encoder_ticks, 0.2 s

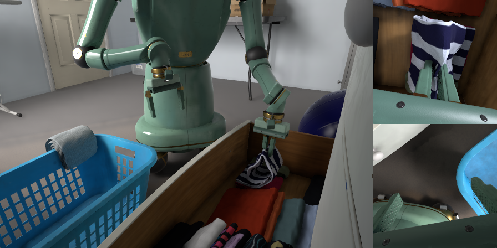R joints 29 33 -55 129 50 -112 78, 376 -116 431, 13 10 -99, 36 -93 -5, 110. L joints 31 11 -15 79 40 -86 -13, 513 222 283, 7 -8 -99, -76 -65 0, 11. Torso joints 17. Camera 1236 -245 741, -90 21 -39, 23 97 -1
2378,2418,1422,3514,2614,777,2934,110,2399,2172,1875,2947,2499,1070,1905,11,17

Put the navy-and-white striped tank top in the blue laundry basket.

2407,2455,1413,3554,2615,824,2840,110,2376,2177,1909,3100,2571,893,1965,6,17
